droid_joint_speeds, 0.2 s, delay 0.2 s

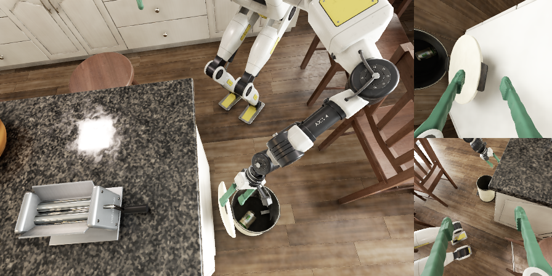R joints 169 53 -92 144 -45 20 -51, 407 -86 1088, 19 65 -73, 96 -27 2, 124. L joints 103 61 -93 84 -30 -12 -20, 721 481 653, 56 -12 -82, 66 -53 53, 72. Torso joints 279. Camera 845 587 1566, -26 -36 -90, -65 75 -11

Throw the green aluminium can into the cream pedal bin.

[0.00, 0.00, 0.00, 0.01, 0.00, 0.00, 0.00, 0.00, -0.13, -0.22, -0.01, -0.27, 0.15, -0.01, -0.08, 0.64, 0.000]
